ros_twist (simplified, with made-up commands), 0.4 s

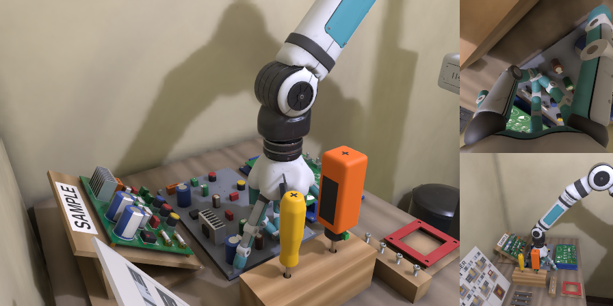R 623 137 19, 0 0 -100, 35 -94 0, 7, tips 0 -12 146, 103 -34 137, 7 10 146, -7 10 146, -103 -34 137. Base. Camera 790 604 420, -16 -88 -45, -98 19 -3

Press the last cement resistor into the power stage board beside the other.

twist: {linear: {x: -0.001, y: 0.000, z: 0.060}, angular: {x: 0.00, y: 0.00, z: 0.00}}
gripper: {position: 0.000}
thumb: {thumb_x: 0.000, thumb_y: 0.000, thumb_z: 0.000}
index: {index_x: -0.021, index_y: 0.006, index_z: 0.011}
middle: {middle_x: 0.000, middle_y: 0.000, middle_z: 0.000}
ring: {ring_x: 0.000, ring_y: 0.000, ring_z: 0.000}
little: {little_x: 0.021, little_y: 0.006, little_z: 0.011}
cmd_vel: {linear: {x: 0.000, y: 0.000}, angular: {z: 0.000}}
